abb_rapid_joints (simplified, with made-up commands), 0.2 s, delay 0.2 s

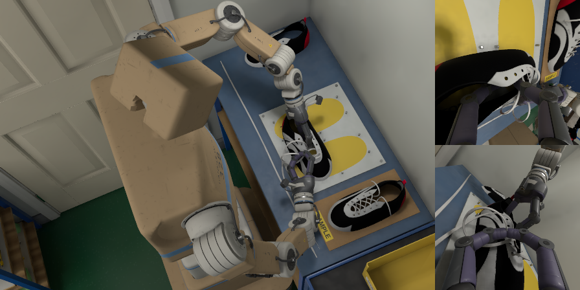R joints 22 7 -63 40 -11 49 57, 373 35 67, 37 93 1, 63 -26 73, 0, tips 0 -8 131, 0 4 131. L joints 68 21 -108 72 -32 9 -129, 410 68 56, 2 -56 -83, 0 -83 56, 20, tips 0 19 146, 0 -18 147. Torso joints 620. Base. Camera 51 -580 1660, 5 43 -90, 92 -37 -12
T_ROB_R: MoveAbsJ [21.9,7.4,-62.6,40.0,-10.5,49.3,57.5], v10, fine, tool0;
T_ROB_R: g_MoveTo 0.0;
T_ROB_R: Set_thumb [0.0,-7.9,130.6];
T_ROB_R: Set_index [0.0,3.6,131.3];
T_ROB_L: MoveAbsJ [68.4,20.9,-108.3,72.0,-32.0,8.8,-128.9], v10, fine, tool0;
T_ROB_L: g_MoveTo 19.9;
T_ROB_L: Set_thumb [0.0,18.5,145.9];
T_ROB_L: Set_index [0.0,-18.0,146.5];
Set_torso [619.8];
Set_base [0.0,0.0,0.0];

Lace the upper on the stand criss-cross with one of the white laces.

T_ROB_R: MoveAbsJ [21.9,7.4,-62.6,39.9,-10.5,49.4,57.5], v10, fine, tool0;
T_ROB_R: Set_thumb [0.0,-2.0,126.5];
T_ROB_R: Set_index [0.0,-5.9,125.5];
T_ROB_L: MoveAbsJ [66.6,19.0,-107.8,68.9,-29.8,10.7,-129.7], v80, fine, tool0;
T_ROB_L: g_MoveTo 19.8;
T_ROB_L: Set_index [0.0,-17.8,146.4];
Set_base [0.1,0.0,0.0];
